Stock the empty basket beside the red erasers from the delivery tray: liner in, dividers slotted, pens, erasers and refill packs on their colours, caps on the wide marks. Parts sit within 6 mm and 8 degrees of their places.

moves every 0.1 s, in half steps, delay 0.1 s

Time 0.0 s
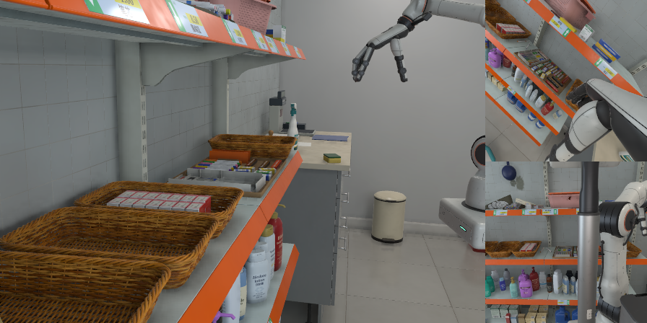C511 R625510686500600500400500505136t521485675i530648677m506649678r482650673l460647646e708478604

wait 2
Ri501500500m501500500r500485502l500497502
Ri503500500m502500500r501441491l502469509
Ri503500500m503500500r502417458l509424494
Rr503432425l510415454
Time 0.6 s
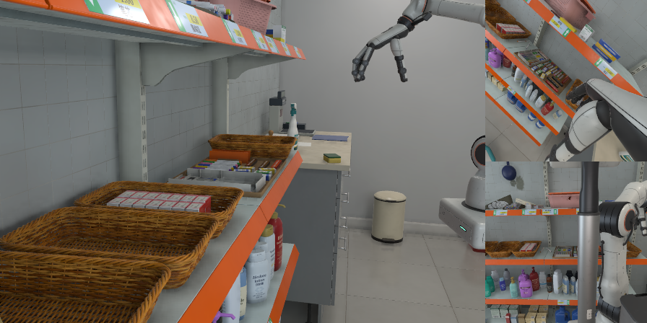C511 R625510686500600500400500505136t521485675i532648677m507649678r483606669l462625654e708478604

Rr502470436l506448436
Rl501487452
Rr501500492l500500482
Rr501500497l501500497
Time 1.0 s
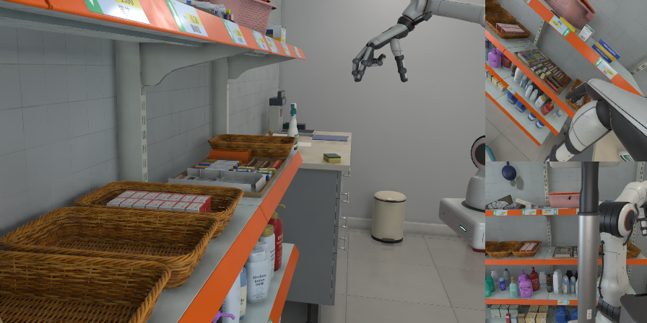C511 R625510686500600500400500505136t521484675i533648677m509649678r485557596l469554590e708478604

R500504500l501500497
R500516500l501500497e500516500
R500530500l501500497e500532500
R500542500i501500500l501501498e500542500
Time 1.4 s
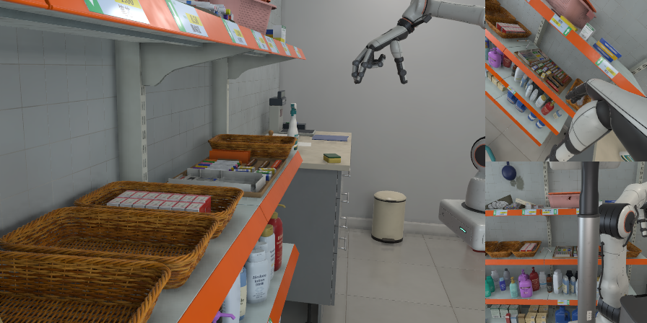C511 R625513686500600500400500505136t521484675i533648677m509649678r486557594l470554587e708479604

R500550500l500501499e501542496
R500548500l500501499e501542498
R500542500e501542498
R501540498e500542500
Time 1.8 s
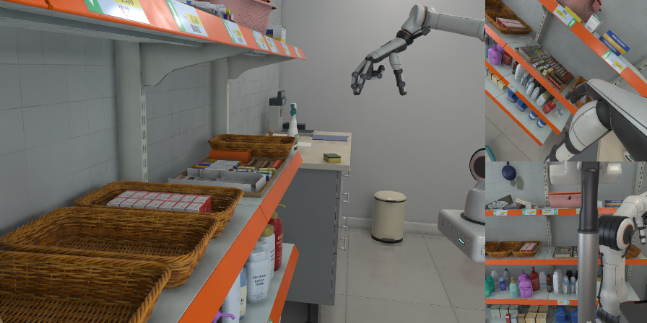C511 R625523686500600500400500505136t521484675i534648677m509649678r486557594l470555585e708488603

R501542498e500542500
R500540500e500542500
R500540500e500542500
R500540500e500542500
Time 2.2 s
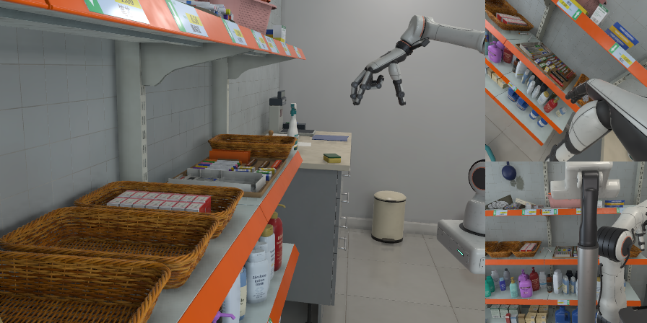C511 R625532686500600500400500505136t521484675i534648677m509649678r486557594l470555585e708497603

R500536500e499542502
R500522500e499536504
hold
hold
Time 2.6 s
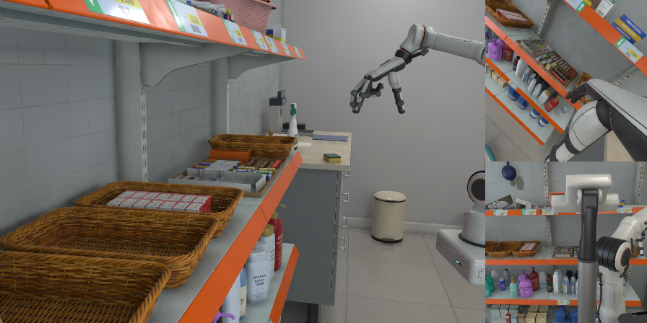C511 R625539686500600500400500505136t521484675i534648677m509649678r486557594l470555585e708506604

hold
hold
hold
R498510495499494504500t500504501i500493501m500496500
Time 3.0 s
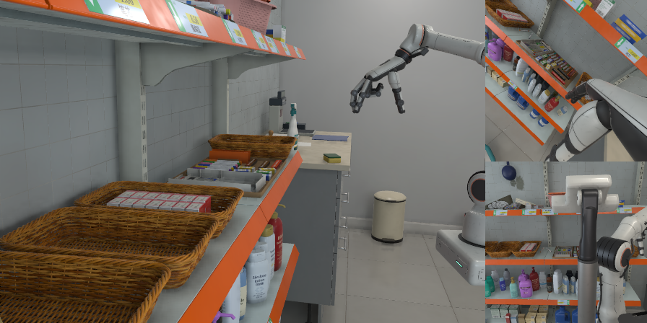C511 R625539686500600500400500505136t521484675i534648677m509649678r486557594l470555585e708506604

R495522490500486506500t500509501i500488501m500491500
R491534484498480510500t500511501i500486500m500488500
R487540478500474513500t500513500i500489500m500488500
R487544478499472515500t500512500i500488500m500488500
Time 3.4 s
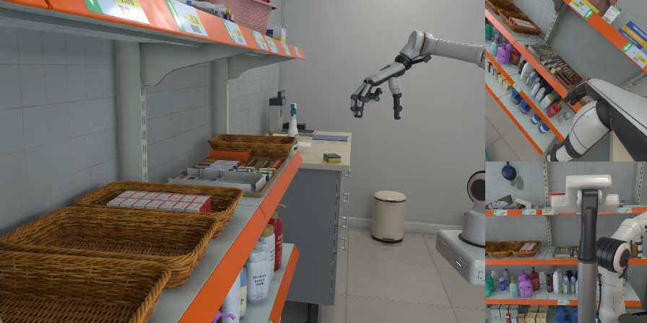C511 R623544683494600499400494493120t522495677i534633678m509638678r486557594l470555585e708506603

R488542481497474514500t500512500i500487500m500488500
R490534486498480510500t500513500i500488500m500488500
R493522489497486507500t500512500i500488500m500488500
R497510492t500511500i500488500m500488500
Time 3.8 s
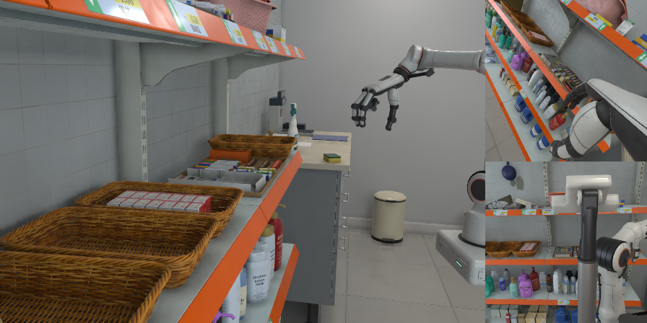C511 R621552679486599497404485476088t522511677i534618678m509623678r486557594l470555585e708506603

Rt500510500i500488500m500488500
R500500500500500500500t500510500i500488500m500488500
Rt500509500i500488500m500488500
Rt500509500i500488500m500488500
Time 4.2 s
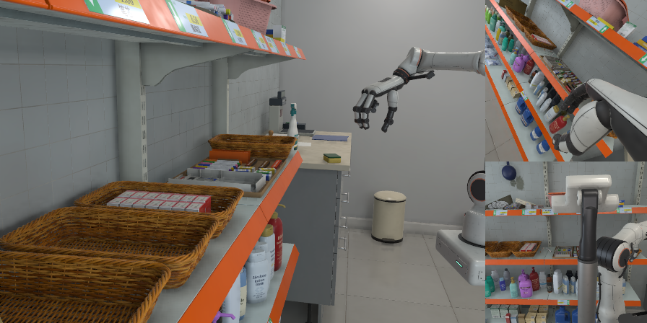C511 R620553678485599496405484474059t522524677i534602678m509607678r486557594l470555585e707506603

Rt500510500i500488500m500488500
Rt500510500i500487500m500488500
Rt500510500i500492500m500488500
Rt500511500i500494500m500489500
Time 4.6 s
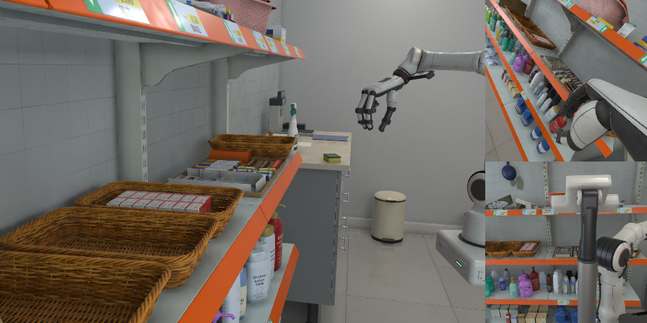C511 R620553678485599496405484475031t522536677i534586678m509591678r486557594l470555585e707506603

Rt500511500i500497500m500494500 B505501498
Rt500505500m500499500 B514502495
Rt501510497i499494498m500494498r500501498l500501498 B526503491
Rt500503500i500499500m500498500r499500500l500500499 B538504487
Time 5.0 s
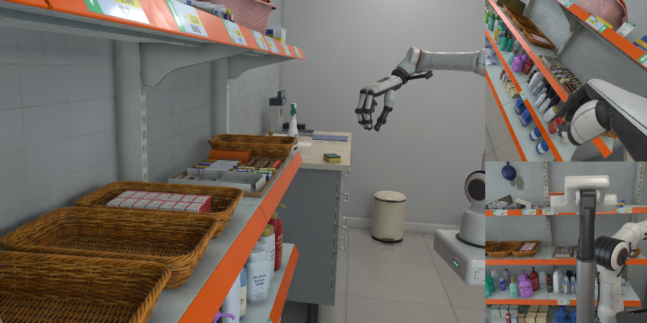C511 R617553679484599496404484476014t522547677i534582678m509583678r486557594l470555585e705506603

Rt500504499i499498499m500498499 B548505483
Rt500511497i499495498m500496498r500500497l501500497 B555506480
Rt499500500i500502500m500501500r500500501l501500501 B560507478
Rt500502500i500500501m500499500r500501500l501500500 B563507478
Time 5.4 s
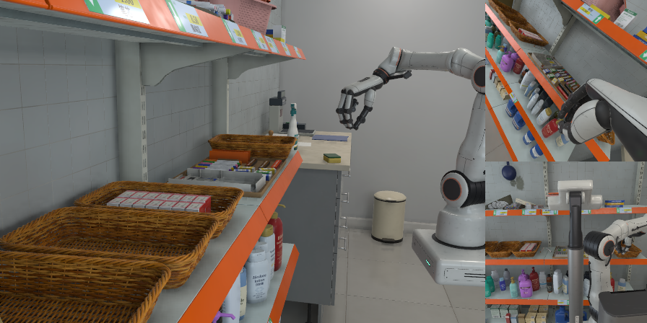C511 R599553683484599497403484481000t522557674i533576676m509578676r486557592l470556582e685506602

Rt500505499i500498500m500497499r500501497l500501497 B565507477
Rt500497502i500502501m500502501r500500501l500500501 B563506477
B560506478
Rr500500503l500500502 B553506481
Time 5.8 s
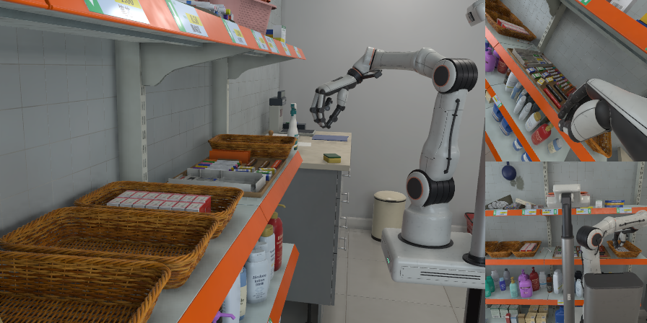C511 R576553690484599498402484487002t522556676i533579678m509579677r486557592l470556583e656506604

Rl500500501 B546505484
Rt500499500 B536504487
B524503491
B512502496
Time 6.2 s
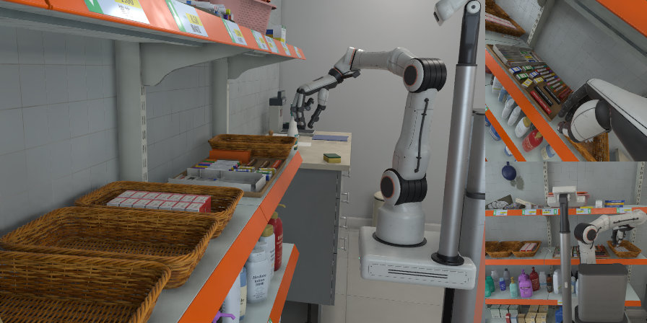C511 R561553696485599499402484492008t521552677i533581678m509581678r486557594l469556585e635506606

hold
hold
hold
hold
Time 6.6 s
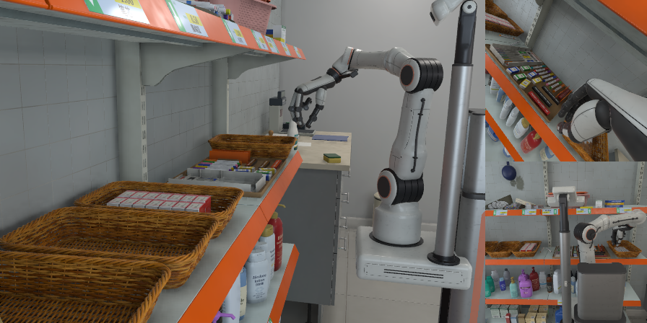C511 R560553696484599499402484492009t521551677i533581678m509581678r486557594l469555585e632506606

R497500497500498500500
R487506484499492502500
R471512470497484501500
R454520453495476502500
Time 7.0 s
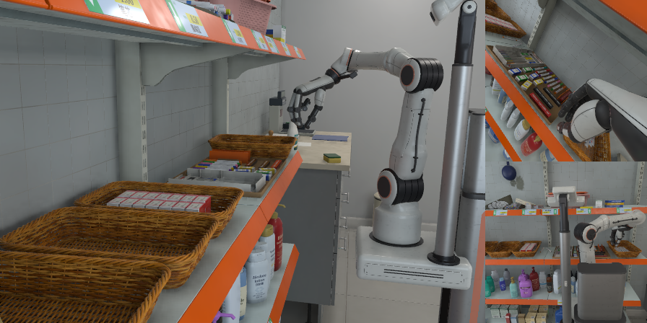C511 R558554693484599498402483488009t521551677i533581678m509581678r486557594l469555585e632506606

R440524437494468504500
R433528428494464504500
R428526424493462506500
R426526423493462506500
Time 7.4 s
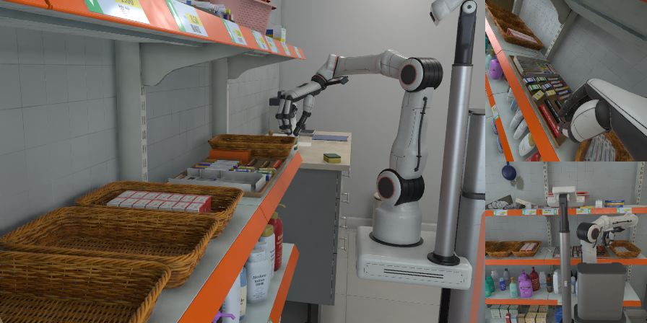C511 R545559679484598490408481466009t521551677i533581678m509581678r486557594l469555585e633506610

R429526426494464504500
R426524423495462502500
R426522423497464501500
R425520422498464499500
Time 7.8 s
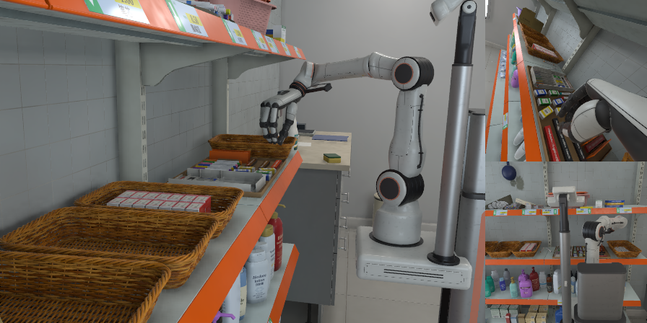C511 R529565662487598483421480442009t521551677i533581678m509581678r486557594l469555585e630505618

R425518422500462500500
R426518423501462498500
R425518421501464498500
R425518421501464498500
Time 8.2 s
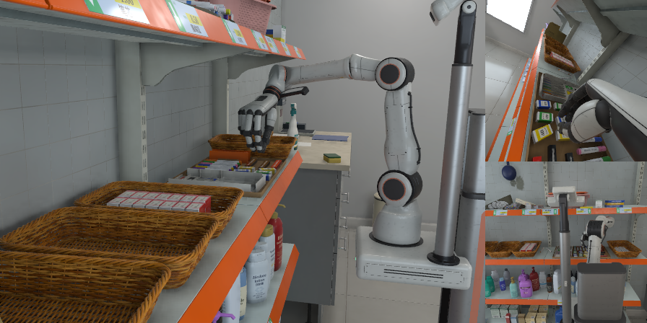C511 R513570645496598482440483422009t521551677i533581678m509581678r486557594l469555585e619506626

R427516421498464499500
R430516425498466499500
R436516431497470501500
R450514447497476501500
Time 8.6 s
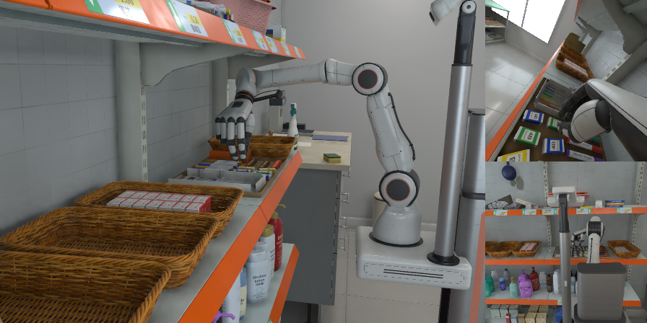C511 R498574628503598483463485408009t521551677i533581678m509581678r486557594l469555585e601510632

R465508461499484502500
R479504477499490502500
R489500485
R495500496497498501500
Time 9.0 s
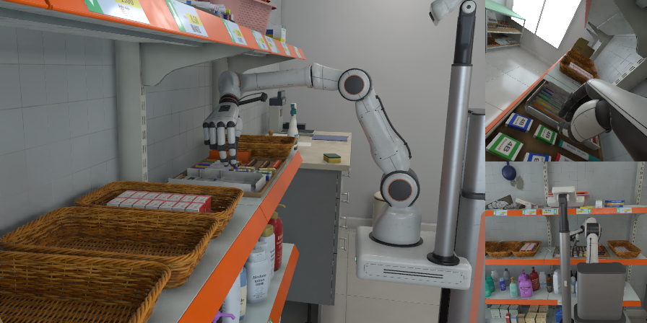C511 R491576620505598483474485405009t521551677i533581678m509581678r486557594l469555585e590514632

hold
R502500501499500502500
hold
hold
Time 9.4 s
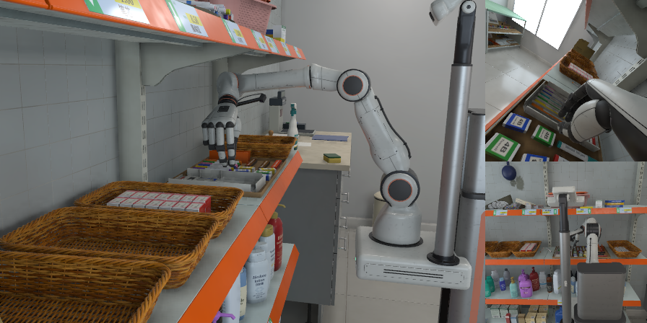C511 R490576620505598483475485404009t521551677i533581678m509581678r486557594l469555585e589515633

hold
hold
hold
R506496502
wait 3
